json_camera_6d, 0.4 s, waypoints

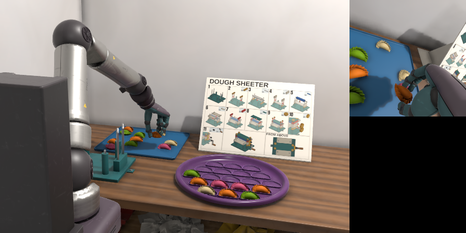R -75 62 1473, -4 96 28, 71 -17 68, 29, tips 15 24 124, 24 68 125, 6 68 125, -10 41 61, -22 40 55. Base. Camera 547, 3 -96 -28
{"arm": {"position": [-0.075, 0.062, 1.473], "rotation": [-0.701, -0.228, 0.676, 0.712, -0.167, 0.682], "gripper": 0.029, "thumb": [0.015, 0.024, 0.124], "index": [0.024, 0.068, 0.125], "middle": [0.006, 0.068, 0.125], "ring": [-0.010, 0.041, 0.061], "little": [-0.022, 0.040, 0.055]}, "base": [0.000, 0.000, 0.000]}

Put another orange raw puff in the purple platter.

{"arm": {"position": [-0.045, 0.062, 1.442], "rotation": [-0.212, -0.282, 0.936, 0.977, -0.027, 0.213], "gripper": 0.014, "thumb": [0.015, 0.029, 0.124], "index": [0.024, 0.065, 0.126], "middle": [0.006, 0.067, 0.125], "ring": [-0.010, 0.041, 0.061], "little": [-0.022, 0.040, 0.055]}, "base": [0.000, 0.001, 0.000]}
